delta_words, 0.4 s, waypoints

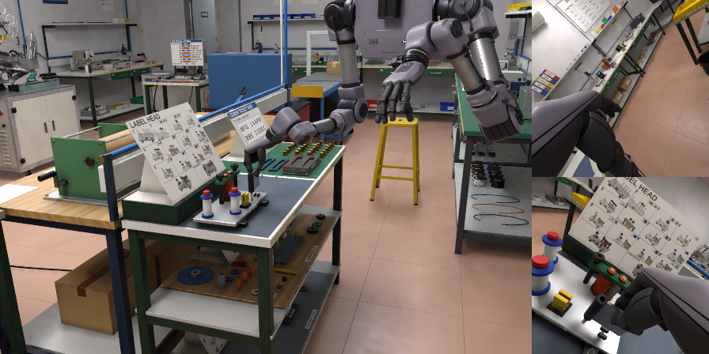R -51 501 1646, -8 100 -2, -94 -6 35, 1, tips 15 38 125, 21 53 126, 5 54 125, -12 43 56, -28 40 51. L 316 228 1190, 2 98 -21, 76 12 64, 96, tips 15 12 123, 26 -105 124, 5 -106 125, -16 -106 122, -40 -102 103. Base. Camera 1424, -1 30 95, 100 2 0

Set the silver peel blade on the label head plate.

R down 25 cw 1 close 1t504523491i499485494m500492496r500500500l500500500 L right 0 B500500500
